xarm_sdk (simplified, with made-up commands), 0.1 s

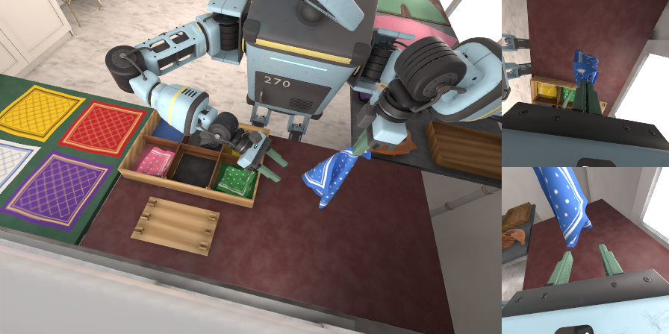R 427 20 209, 20 89 -42, 98 -21 0, 50. L 427 174 387, 1 -1 -100, 100 2 1, 2. Base. Camera 788 -37 793, -51 -4 -86, -22 97 9
right.set_servo_cartesian([426.9, 20.3, 209.1, 179.9, -65.3, 77.7])
right.set_gripper_position(384)
left.set_servo_cartesian([427.4, 174.1, 386.7, 179.5, 0.5, 91.0])
left.set_gripper_position(13)
base.move(0.0, 0.0, 0.0)

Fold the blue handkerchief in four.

left.set_servo_cartesian([427.4, 174.1, 386.8, 179.5, 0.5, 91.0])
left.set_gripper_position(5)
base.move(0.0, -0.1, 0.0)
